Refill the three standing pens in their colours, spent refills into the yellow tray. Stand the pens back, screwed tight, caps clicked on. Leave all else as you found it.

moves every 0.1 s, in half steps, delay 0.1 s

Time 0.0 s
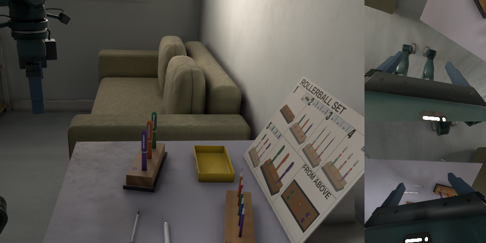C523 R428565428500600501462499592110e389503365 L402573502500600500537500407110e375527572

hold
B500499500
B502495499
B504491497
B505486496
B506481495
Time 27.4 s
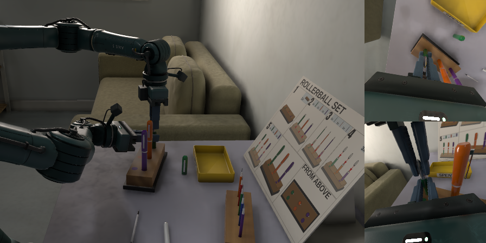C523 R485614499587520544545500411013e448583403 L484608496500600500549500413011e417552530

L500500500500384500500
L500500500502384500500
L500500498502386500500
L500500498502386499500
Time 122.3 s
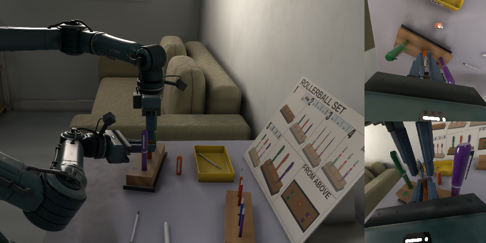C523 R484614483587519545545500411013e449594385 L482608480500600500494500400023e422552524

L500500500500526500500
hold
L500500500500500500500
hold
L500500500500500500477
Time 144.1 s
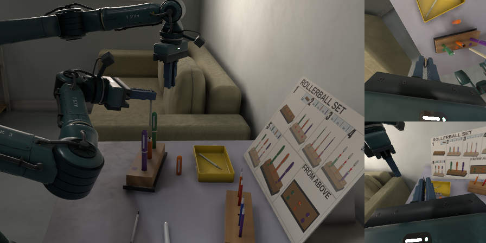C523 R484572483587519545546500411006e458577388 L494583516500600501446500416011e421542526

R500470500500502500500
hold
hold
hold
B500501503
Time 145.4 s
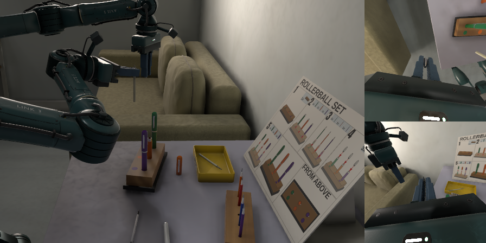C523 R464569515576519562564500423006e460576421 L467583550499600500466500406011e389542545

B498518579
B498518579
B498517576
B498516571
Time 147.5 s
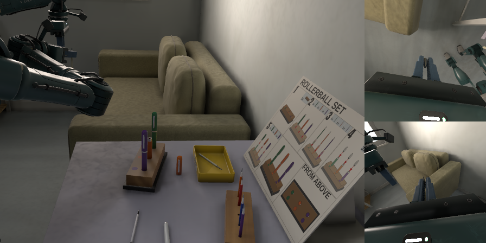C523 R414572558547525584586510449006e449580470 L390583597499600500512500401011e327542557

R587526449497530527500
R584528449497530527500
R584528449497530527500
R584528449497530527500
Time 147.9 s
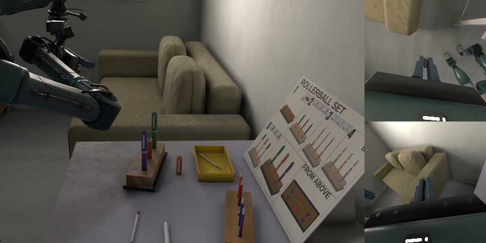C523 R432578547558538572569525432006e454585460 L390583597499600500512500401011e327542557

R583526447497530527500
R581528448498530528500
R581528448498530528500
R581528448497530527500
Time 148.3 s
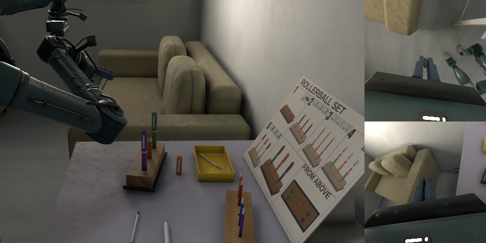C523 R450583537562552559547536419006e459588450 L389583597499600500512500401011e327542557

R580526447497528527500
R580526447497528527500
R581528448497530527500
R579528449497530527500
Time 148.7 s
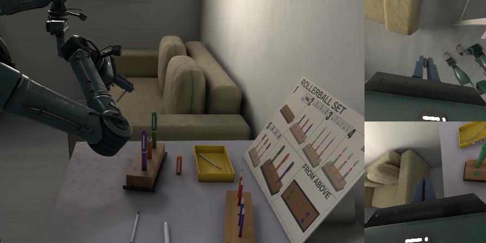C523 R467589526561565545521541411006e463589440 L390583597499600500512500401011e327542557

R577526449497530527500
R577526446497530527500e508504467
R578526448497528527500e506504468
R577526449497528527500
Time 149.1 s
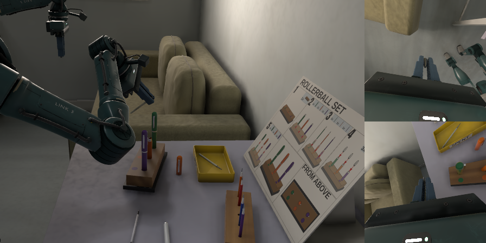C523 R484595515555578530493540409006e465590433 L389583597499600500512500401011e327542557

R577526449497530527500
R574526448497530527500
R577524449497530527500
R575524450497530527500
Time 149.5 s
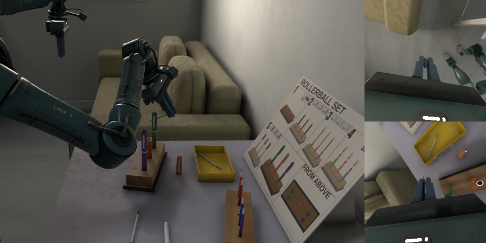C523 R500601504543589518466534412006e467588428 L390583597499600500512500401011e327542557

R575524450497528527500
R574524448497528527500
R574524448497530527500
R569526452497530527500
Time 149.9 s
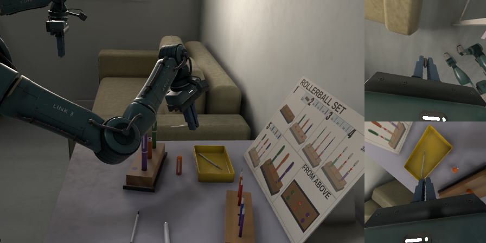C523 R516606494526596509443523421006e470584428 L390583597499600500512500401011e327542557

R564530456499530526500
R551544465499528526500
R534556475498526524500
R513554488497522520500
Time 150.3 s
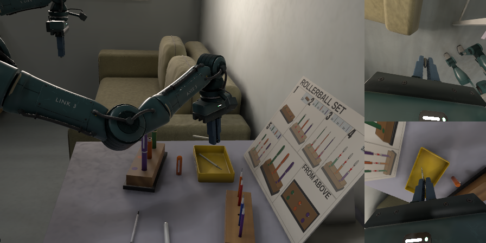C523 R529614486507600505424509435006e471578434 L390583597499600500512500401011e327542557

R504542495498516514500
R499524498
hold
hold
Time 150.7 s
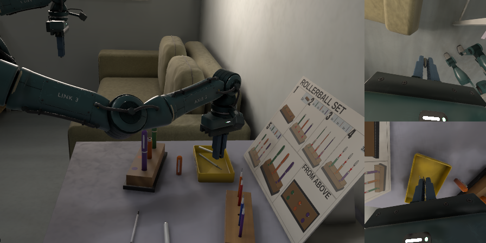C523 R530622485499600503418501442006e471576437 L389583597499600500512500401011e327542557

R500500500500502500500
hold
R500500500500500500500
R501502502
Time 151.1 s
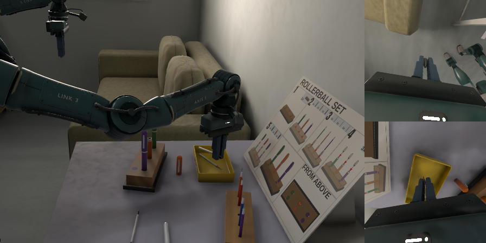C523 R530622485499600503418501443006e471576437 L390583597499600500512500401011e327542557

R505518506
R508536511
R507542510
R504536502
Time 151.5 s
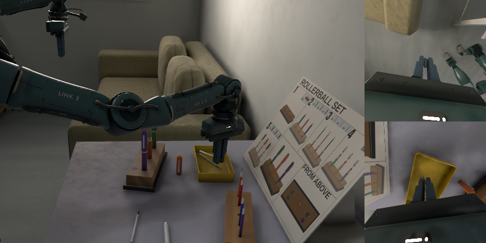C523 R531628486499600503418501443006e470575441 L390583597499600500512500401011e327542557

R503520500
R500508500500500500514
hold
hold
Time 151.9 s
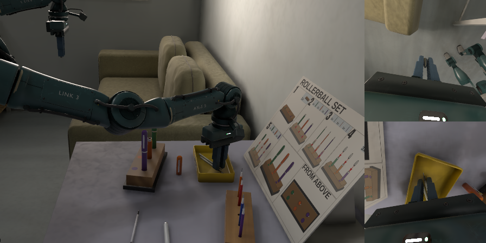C523 R531630486499600503418501443020e470576441 L389583597499600500512500401011e327542557

hold
R500496500
R500472500500498500500
R501446502500494497500
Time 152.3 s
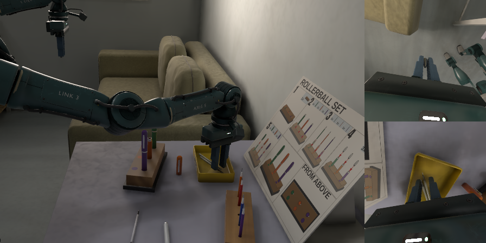C523 R531628486499600503418501443020e470575441 L390583597499600500512500401011e327542557

R501432502501482494500
R500434503501470492500
R494444512500464490500
R485454521500464490500
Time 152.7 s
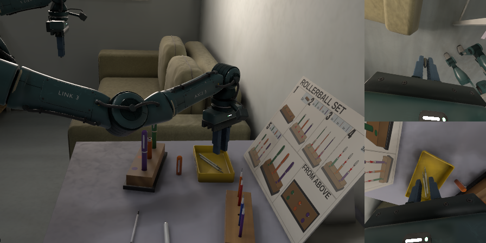C523 R531615487505600504430506428020e472575437 L390583597499600500512500401011e327542557

R474468536500464490500
R466480545502464489500
R461486551502464489500
R459488552500464490500
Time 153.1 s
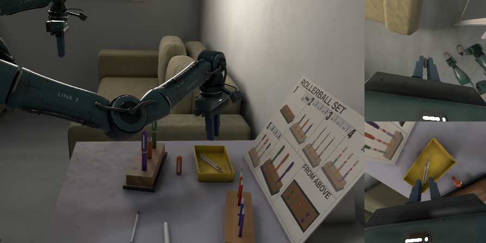C523 R524609496512599507452512413020e471577437 L390583597499600500512500401011e327542557

R460488554500464490500
R460488554502464489500
R459486552502464489500
R457488553502464489500
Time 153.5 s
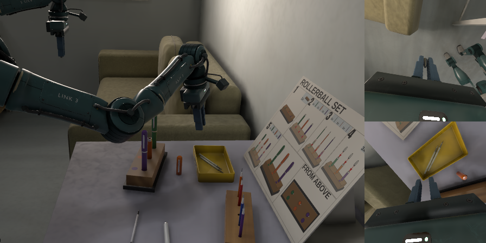C523 R515606507518598511478515404020e469579440 L390583597499600500512500401011e327542557

R459486555502464489500
R459488555500464490500
R460486554500464490500
R457486553502464489500
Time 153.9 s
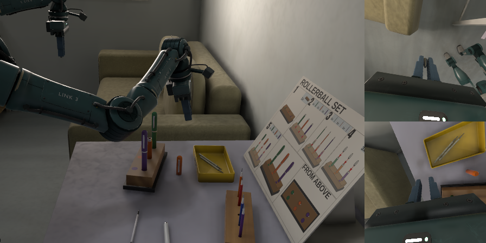C523 R506603518523596517505516401020e467579444 L390583597499600500512500401011e327542557

R457486553502464489500
R457488553500464490500
R457488553500464490500
R457486553502464489500
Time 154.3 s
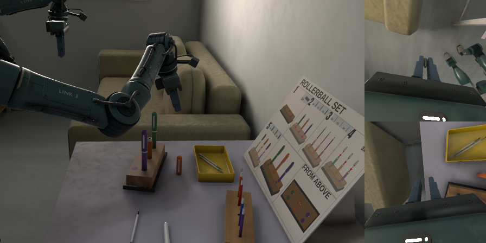C523 R497601529526594524532515407020e465579449 L390583597499600500512500401011e327542557

R457486553502464489500
R457486553502464489500
R459486555500464490500
R457488553500464490500
